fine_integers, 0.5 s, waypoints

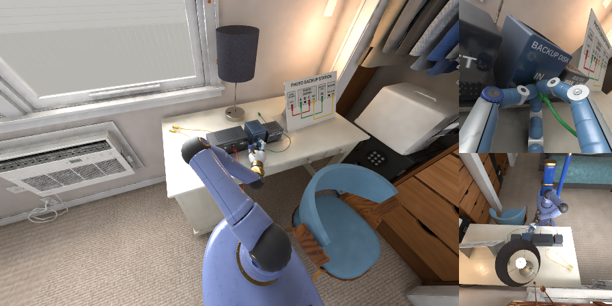R 534 -227 47, 87 -49 -2, -49 -87 0, 2, tips 0 -6 141, 11 3 143, -8 5 142. Base. Camera 13 126 655, 63 -22 -75, -33 -95 0
53447,-22721,4745,19623,-5120,19162,199,0,-570,14094,1141,287,14327,-781,544,14241,0,0,0

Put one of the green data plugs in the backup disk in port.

53635,-22684,4617,19563,-5170,19259,739,0,-870,14094,1251,485,14270,-1154,664,14198,-23,8,-2
